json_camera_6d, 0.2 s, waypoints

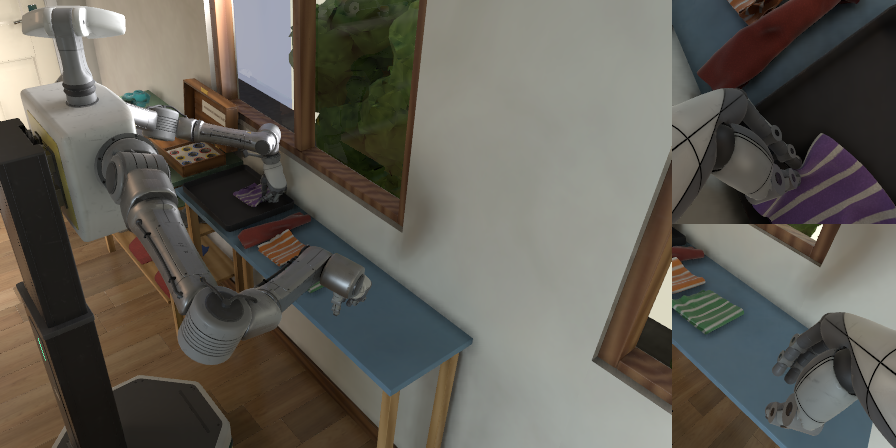R 14 199 1486, -24 71 66, 56 -45 70, 30, tips 15 27 134, 26 74 136, 7 74 135, -11 43 71. L -243 -91 2112, -32 52 79, -54 -79 30, 0, tips 16 -36 134, 25 -50 134, 7 -50 135, -11 -46 60. Base. Camera 1137, 3 -83 -56
{"right": {"position": [0.014, 0.199, 1.486], "rotation": [-0.795, -0.534, 0.288, 0.556, -0.453, 0.696], "gripper": 0.030, "thumb": [0.015, 0.027, 0.134], "index": [0.026, 0.074, 0.136], "middle": [0.007, 0.074, 0.135], "ring": [-0.011, 0.043, 0.071]}, "left": {"position": [-0.243, -0.091, 2.112], "rotation": [-0.778, 0.331, -0.533, -0.539, -0.788, 0.297], "gripper": 0.000, "thumb": [0.016, -0.036, 0.134], "index": [0.025, -0.050, 0.134], "middle": [0.007, -0.050, 0.135], "ring": [-0.011, -0.046, 0.060]}, "base": [0.000, 0.000, 0.000]}

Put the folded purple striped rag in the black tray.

{"right": {"position": [0.014, 0.199, 1.486], "rotation": [-0.795, -0.536, 0.285, 0.557, -0.455, 0.695], "gripper": 0.031, "thumb": [0.015, 0.027, 0.134], "index": [0.026, 0.074, 0.136], "middle": [0.006, 0.074, 0.136], "ring": [-0.011, 0.043, 0.071]}, "left": {"position": [-0.243, -0.091, 2.112], "rotation": [-0.784, 0.328, -0.527, -0.533, -0.790, 0.301], "gripper": 0.020, "thumb": [0.015, -0.030, 0.135], "index": [0.026, -0.069, 0.137], "middle": [0.007, -0.069, 0.136], "ring": [-0.011, -0.044, 0.068]}, "base": [0.000, 0.000, 0.000]}
